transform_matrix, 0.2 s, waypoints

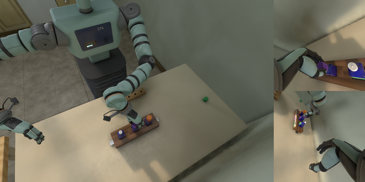R 466 -391 207, 38 -4 -92, 66 71 24, 45, tips 13 10 105, 21 67 105, 5 68 105. L 565 -7 109, 1 0 -100, -78 -63 0, 18, tips 13 -23 104, 20 -53 105, 5 -55 105. Base. Camera 750 -101 724, -48 26 -83, 46 89 1
right matrix: -0.647 0.660 0.382 0.466 0.702 0.711 -0.039 -0.391 -0.298 0.243 -0.923 0.207; gripper: 0.045; thumb: 0.013 0.010 0.105; index: 0.021 0.067 0.105; middle: 0.005 0.068 0.105
left matrix: 0.626 -0.780 0.005 0.565 -0.780 -0.626 -0.001 -0.007 0.004 -0.003 -1.000 0.109; gripper: 0.018; thumb: 0.013 -0.023 0.104; index: 0.020 -0.053 0.105; middle: 0.005 -0.055 0.105
base: 0.000 0.000 0.000

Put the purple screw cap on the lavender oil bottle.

right matrix: -0.646 0.660 0.382 0.466 0.702 0.711 -0.042 -0.389 -0.299 0.241 -0.923 0.208; thumb: 0.012 0.011 0.105; index: 0.020 0.067 0.106
left matrix: 0.169 -0.986 -0.006 0.564 -0.986 -0.169 -0.003 -0.005 0.002 0.006 -1.000 0.109; gripper: 0.004; thumb: 0.014 -0.039 0.099; index: 0.019 -0.046 0.102; middle: 0.005 -0.047 0.102
